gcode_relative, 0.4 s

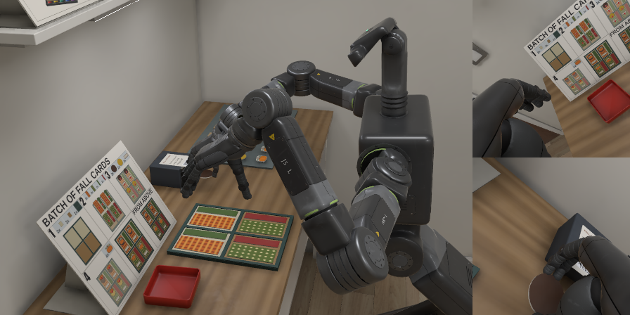R 591 -124 878, 1 0 -100, 100 0 1, 48, tips 15 12 125, 24 74 125, 7 76 125, -10 42 56, -22 42 51. L 361 423 1167, 0 0 -100, -100 0 0, 96, tips 15 12 123, 21 -106 124, 4 -106 125, -13 -107 122, -28 -104 102. Base. Camera 69 1291 1725, 25 -85 -47, -96 -26 -3

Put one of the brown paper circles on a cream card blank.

T1 G91 G1 X-23.1 Y94.5 Z-5.4 A0.0 B0.0 C0.0 S33.1
T2 G91 G1 X0.0 Y0.3 Z-0.1
